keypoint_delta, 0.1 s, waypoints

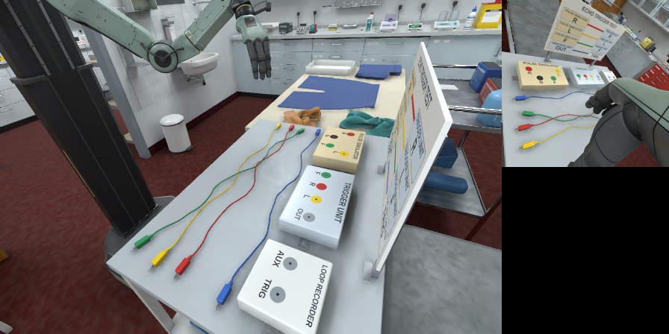R 18 195 845, 3 100 0, 24 -1 -97, 115, tips 19 -13 148, 27 125 149, 5 126 150, -16 126 145. Base. Camera 433, -5 59 80, 100 8 0

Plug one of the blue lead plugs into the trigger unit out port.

R500500500501500496499500504i497500500m500477498r500488501
